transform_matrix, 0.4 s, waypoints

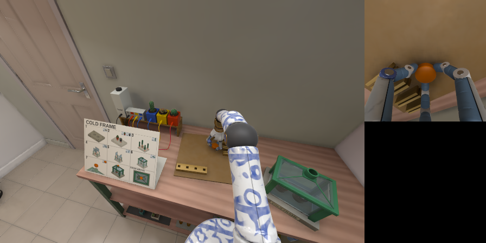R 637 107 29, 0 0 -100, 86 50 0, 36, tips 0 -25 146, 23 14 146, -23 13 146. Base. Camera 23 173 722, 74 19 -64, 25 -97 0
matrix: -0.504 0.864 0.001 0.637 0.864 0.504 -0.002 0.107 -0.002 0.000 -1.000 0.029; gripper: 0.036; thumb: 0.000 -0.025 0.146; index: 0.023 0.014 0.146; middle: -0.023 0.013 0.146
base: 0.000 0.000 0.000

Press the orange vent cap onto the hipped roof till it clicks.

matrix: -0.512 0.859 -0.003 0.625 0.859 0.512 -0.011 0.084 -0.008 -0.009 -1.000 0.075; gripper: 0.022; thumb: 0.000 -0.002 0.135; index: -0.005 -0.003 0.129; middle: 0.005 -0.003 0.129
